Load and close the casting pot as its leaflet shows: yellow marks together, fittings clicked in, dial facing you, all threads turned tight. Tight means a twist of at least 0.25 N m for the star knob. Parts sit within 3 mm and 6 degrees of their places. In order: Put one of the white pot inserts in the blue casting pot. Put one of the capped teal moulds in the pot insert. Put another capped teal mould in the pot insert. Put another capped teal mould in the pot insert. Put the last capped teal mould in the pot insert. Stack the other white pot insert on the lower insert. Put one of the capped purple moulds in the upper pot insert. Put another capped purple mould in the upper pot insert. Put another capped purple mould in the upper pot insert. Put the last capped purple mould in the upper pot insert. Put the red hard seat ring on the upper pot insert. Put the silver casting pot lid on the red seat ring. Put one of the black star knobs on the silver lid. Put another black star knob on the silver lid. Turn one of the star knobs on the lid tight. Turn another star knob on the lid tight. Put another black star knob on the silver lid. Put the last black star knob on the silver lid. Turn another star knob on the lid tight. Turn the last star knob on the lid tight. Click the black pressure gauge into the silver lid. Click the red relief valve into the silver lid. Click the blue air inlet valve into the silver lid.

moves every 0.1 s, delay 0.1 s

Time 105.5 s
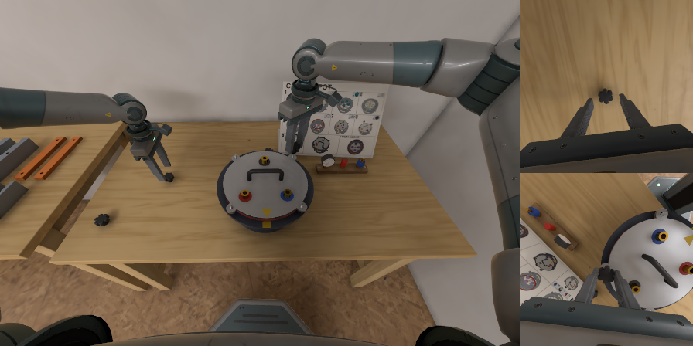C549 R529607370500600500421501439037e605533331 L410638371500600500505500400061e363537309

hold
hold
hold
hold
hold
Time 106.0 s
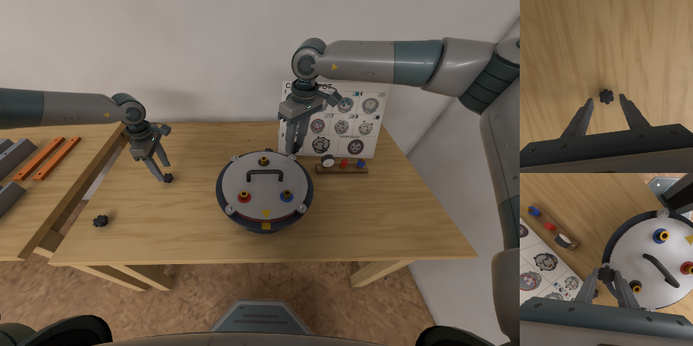C549 R529607369500600500421500439037e604533329 L409638370500600500505500400061e362537307

L501509498
L500518495
L500524495
L500523496500499500500
L500516498e501514503
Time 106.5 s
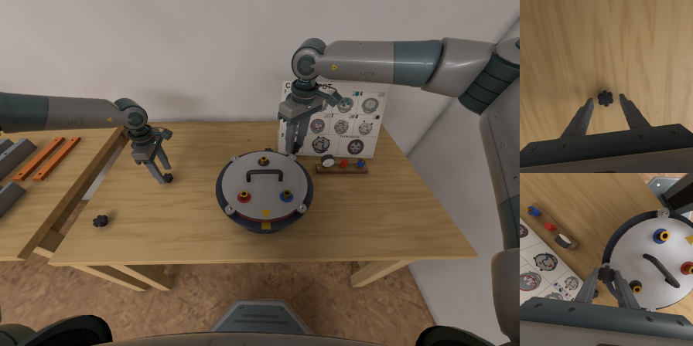C549 R529607369500600500421500439037e604533329 L409643369500600500505500400061e362539307

hold
hold
L500499499500500500460
L501498500500500500460
L501499500500500500460
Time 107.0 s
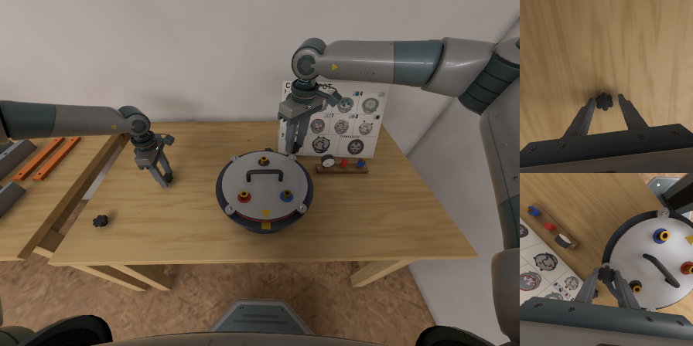C549 R529607369500600500421500439037e604533329 L409647368500600500506500400041e362542308

hold
L501499499
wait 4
L500499498
hold
hold
hold
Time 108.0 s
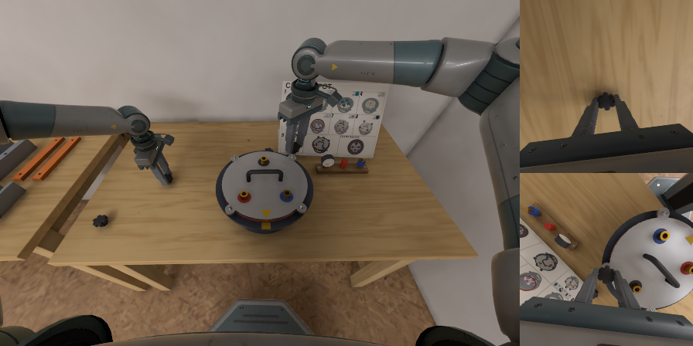C549 R529607369500600500421500439037e604533329 L409647368500600500506500400037e361543308

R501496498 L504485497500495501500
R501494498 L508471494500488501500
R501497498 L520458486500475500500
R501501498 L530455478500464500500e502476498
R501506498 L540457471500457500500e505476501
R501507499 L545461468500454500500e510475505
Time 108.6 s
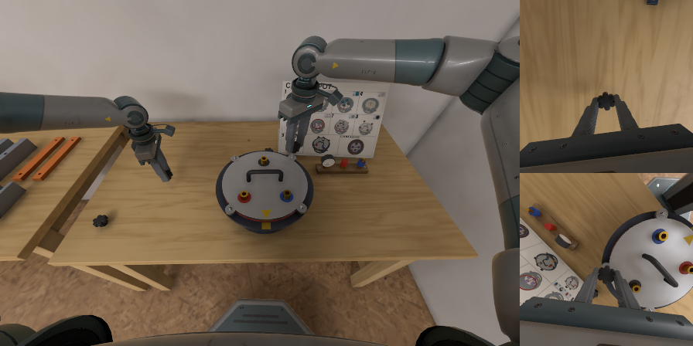C549 R529606369500600500421500439037e604533329 L414637365500600500527500404037e361538306

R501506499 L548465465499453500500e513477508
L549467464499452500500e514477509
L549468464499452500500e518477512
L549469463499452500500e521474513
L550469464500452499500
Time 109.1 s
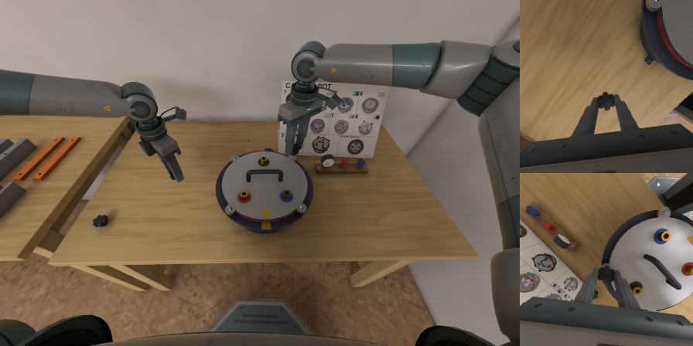C549 R529609369500600500421500439037e604534329 L432623352500600500580501439032e365528308

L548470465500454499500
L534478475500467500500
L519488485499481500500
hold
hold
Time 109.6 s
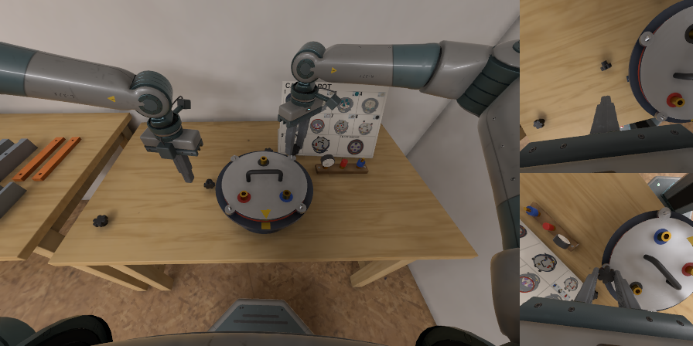C549 R529609369500600500421500439037e604534330 L448613341499600501599501489000e372518312

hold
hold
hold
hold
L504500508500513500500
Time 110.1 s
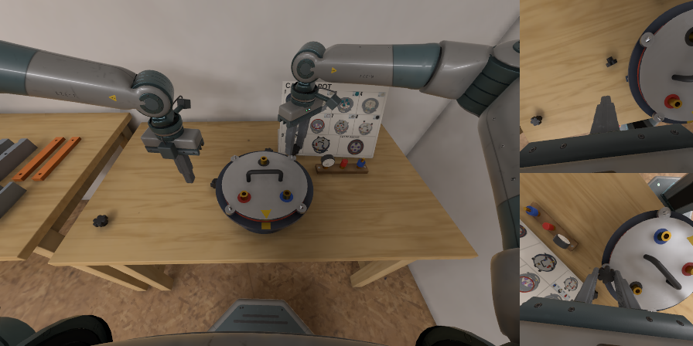C549 R529609369500600500421500439037e604534329 L448613340500600500600500491000e373518312

L508501516500526500540
L511502524500539500540
L513502526500544500529e517507517
L513502527501546500500e517507516
L513502526501547500500e518507516
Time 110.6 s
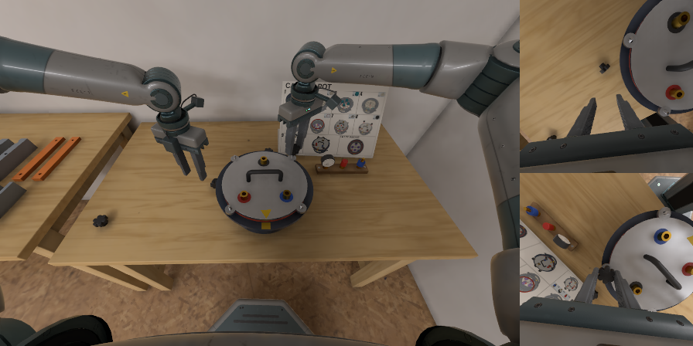C549 R529609369500600500421500439037e604534329 L451613347500600499591500458047e376521316

L512502526501547500500e516509515
L512503526501547500500
L512506526500546500500
L512511524500543500500
L509524519500530500500
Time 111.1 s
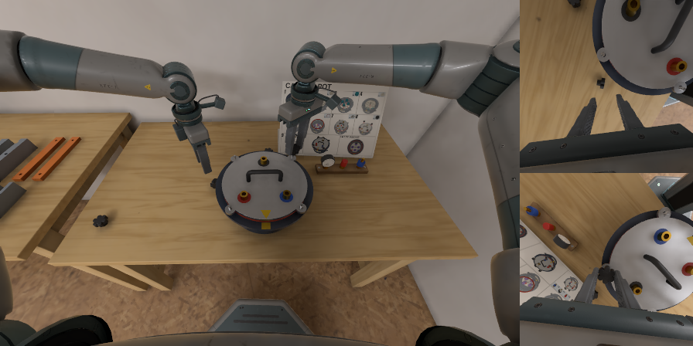C549 R529609369500600500421500439037e604534329 L456615358500600500547500412047e382524322

L506538512501517499500e511524513
L503548506
L501548502
L501534500
L500518499
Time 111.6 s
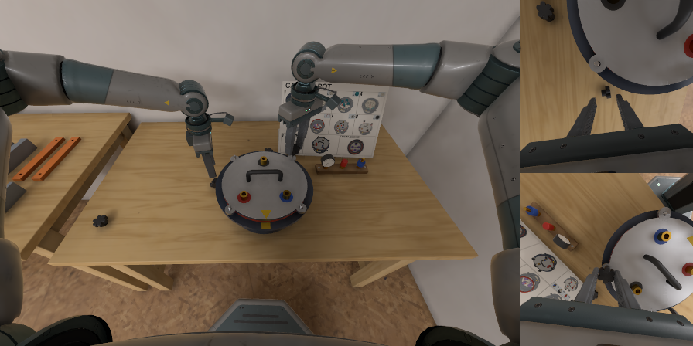C549 R529609369500600500421500439037e604534329 L458629363500600500522500402047e387533327

hold
hold
hold
L500509499500499501500
L500520500500498501500
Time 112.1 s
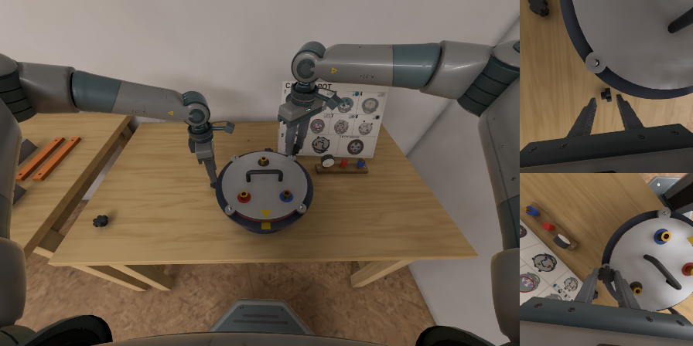C549 R529609369500600500421500439037e604534329 L458634363500600500522500402047e387535327

L501529500
L500532500
L501530499
L500526499
L500517499
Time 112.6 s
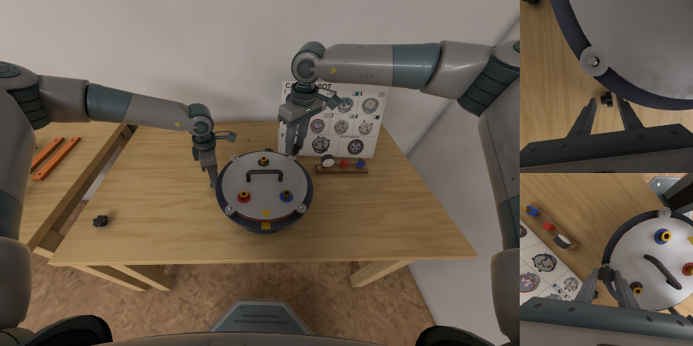C549 R529609369500600500421500439037e604534329 L458644363499600500523500403047e389542329

hold
hold
L501500499500500500460
L501499499500500500460
L501499499500500500467
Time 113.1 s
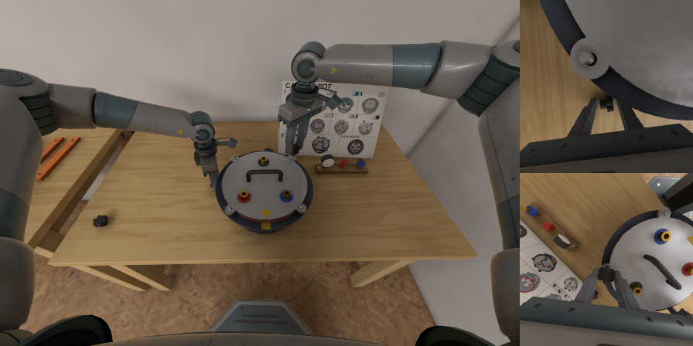C549 R529609369500600500421500439037e604534329 L458649363500600500524500403033e389544330

hold
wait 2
L494489499e496492497
L485481500
L468480501
L451487502
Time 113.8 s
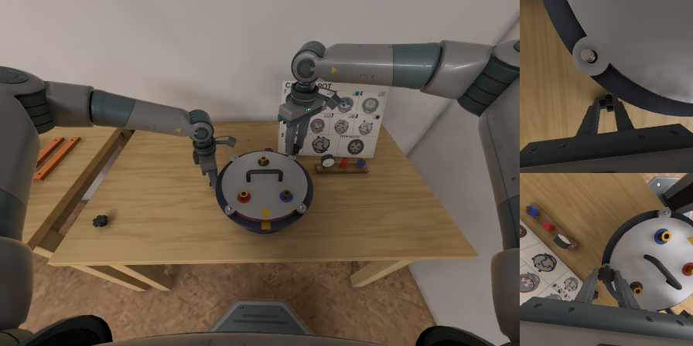C549 R529608369500600500421500439037e604534329 L457646363500600500523500403027e388542329

L439495503
L434499504e460500471
L441502503
L451504502
L469510501
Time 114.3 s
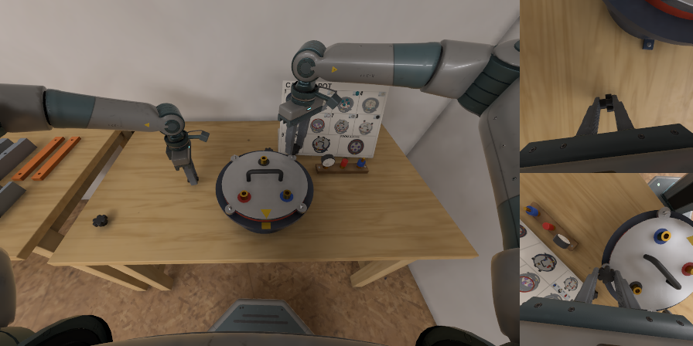C549 R529608369500600500421500439037e604534329 L435643365500600500524500403027e373541318

L483515500500500500524
L494513500
hold
L500502499
hold
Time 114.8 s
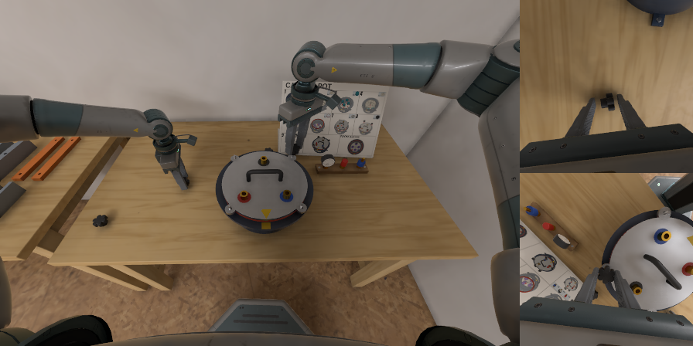C549 R529608369500600500421500439037e604534329 L427648366500600500524500403051e369544315

hold
L500497499
L501488499
L501476499500500501504
L501463499
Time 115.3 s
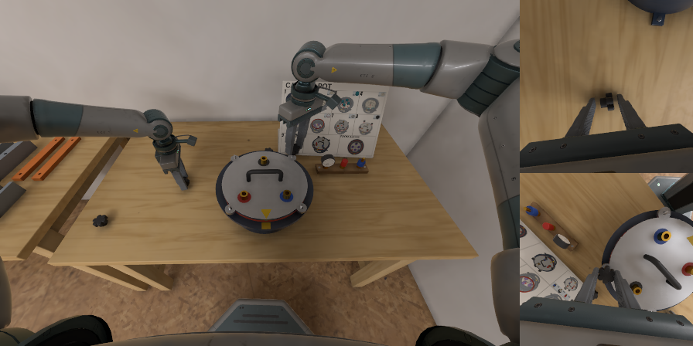C549 R529608369500600500421500439037e604534329 L427648365500600500524500403051e368544315

L500457499501501501506
L499465499502507503500e501480498
L499479498504513507500
L499491498505518510500
L499497498506520511500
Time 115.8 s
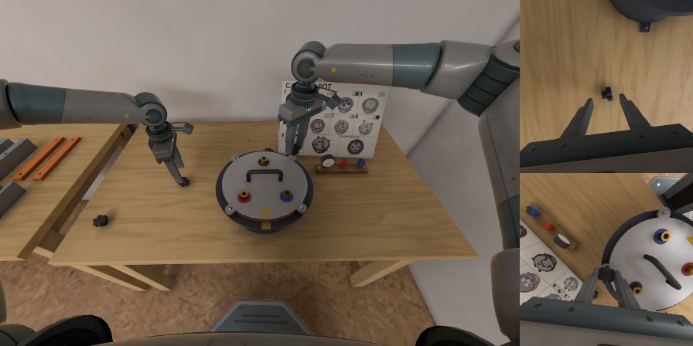C549 R529608369500600500421500439037e604534329 L426635366497600502518502402062e367537313

L499498499506521511500
L499498498507522511500
L499498499507522512500
L499498499507522512500
L499497499506521512500
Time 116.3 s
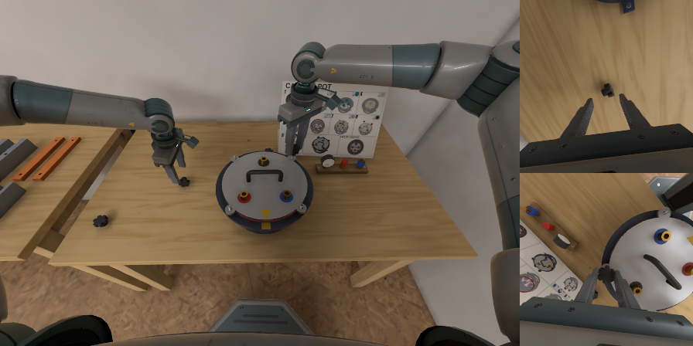C549 R529609369500600500421500439037e604534329 L426635365484598514488512401062e370534315

L499497499506521511500e505501504
L500497498506521511500e502507503
L500498499507521511500
L500497499507521511500
L500497499507521511500e499509501
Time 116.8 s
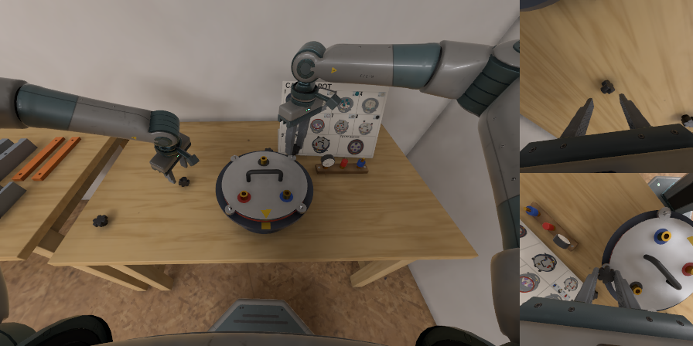C549 R529609369500600500421500439037e604534329 L425634365475593528457516411062e371534316

L501497499506522512500e498513501
L502497499506522512500
L501498499507521512500
L501497499507521511500e496512498
L502497499507521511500e492515496
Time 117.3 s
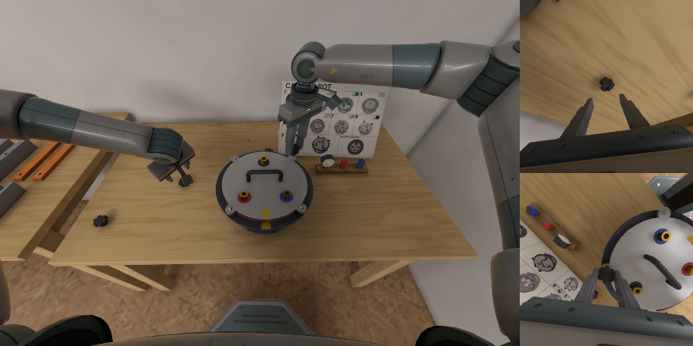C549 R529609369500600500421500439037e604534329 L425633365472585544431514429062e371538316

L502497499507521511500
L502497499507521511500
L502497499507521511500e492512494
L503497499506522511500e490516491
L503498498506520511500e485524488
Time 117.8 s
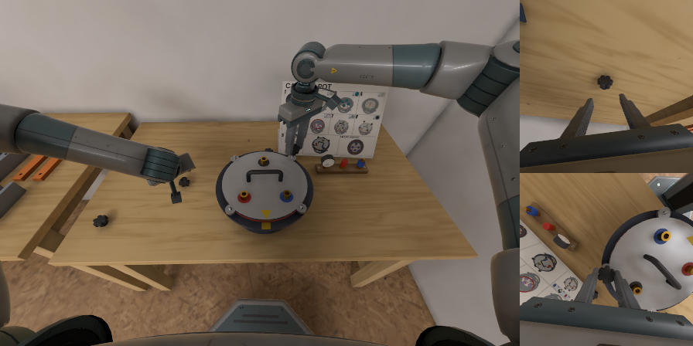C549 R529609369500600500421500439037e604534329 L426632365475576560412508454062e368542314

L502507498505515508500e488529490
Re498501501 L501517498e494529495
L500525500
L501529500
L501530499
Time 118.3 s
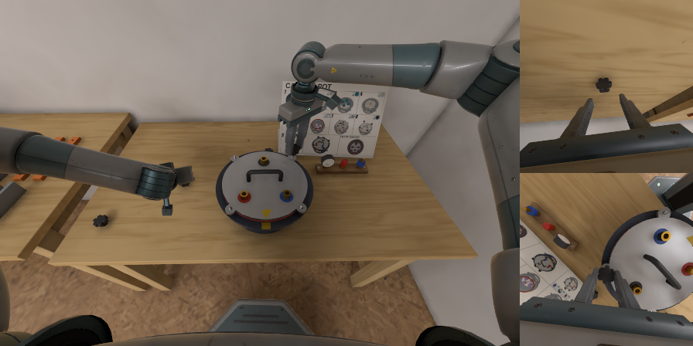C549 R529608369500600500421500439037e604534330 L426636365480570568404500472062e364552311

L501529499
L500521499
L500511499
hold
L501499499500500500460
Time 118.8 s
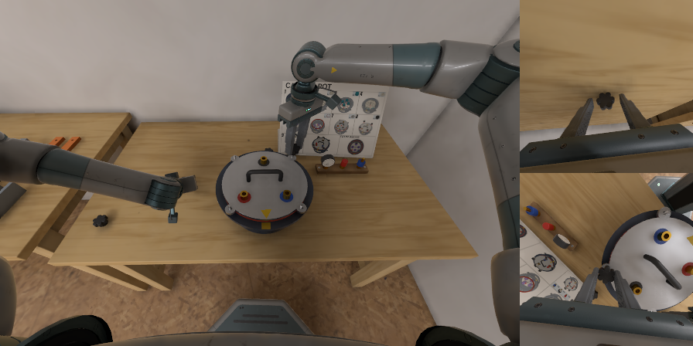C549 R529608369500600500421500439037e604534329 L426647365480570568404500472062e366559312

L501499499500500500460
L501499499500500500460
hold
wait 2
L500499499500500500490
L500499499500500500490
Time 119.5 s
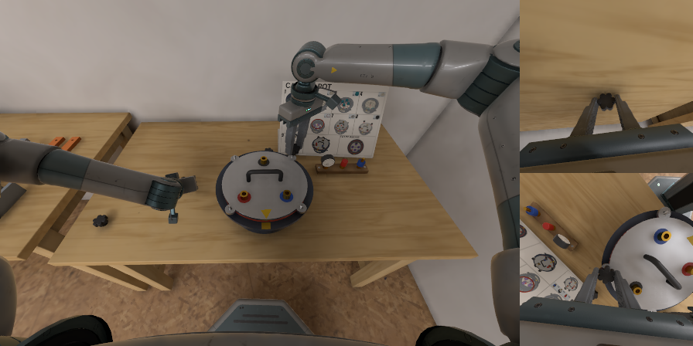C549 R529608369500600500421500439037e604534329 L426647365480570568404501472040e366559312

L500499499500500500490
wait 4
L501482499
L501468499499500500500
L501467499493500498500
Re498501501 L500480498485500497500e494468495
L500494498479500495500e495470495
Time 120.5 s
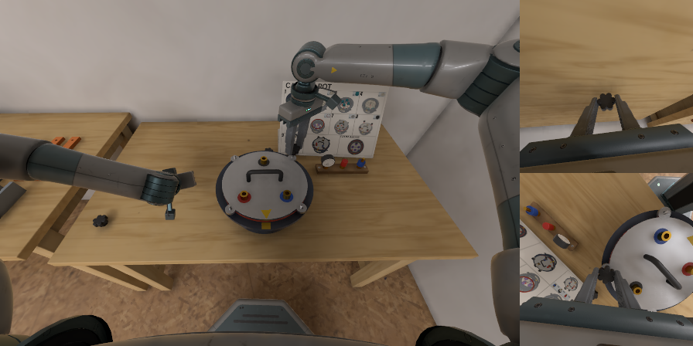C549 R529608369500600500421500439037e604534329 L426640365481571567404500472040e364554311

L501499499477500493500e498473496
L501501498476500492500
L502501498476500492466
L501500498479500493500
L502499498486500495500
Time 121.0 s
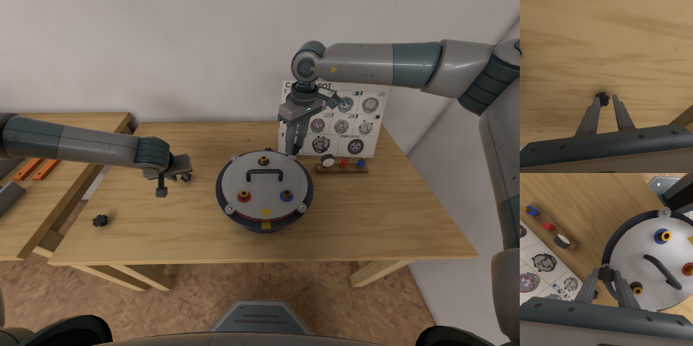C549 R529608369500600500421500439037e604533329 L426639365487590543404500472022e362543309

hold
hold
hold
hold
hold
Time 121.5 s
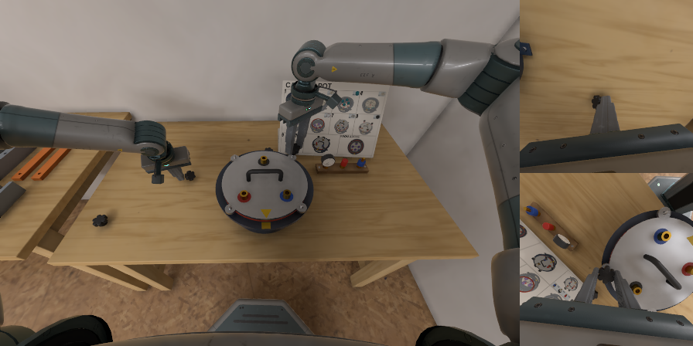C549 R529608369500600500421500439037e604533329 L427639364491595531404500472000e362541309

L502493501500493500540
L503487504500485500540
L504486506500479500540
L503490506499476500530
L504495506499476500500
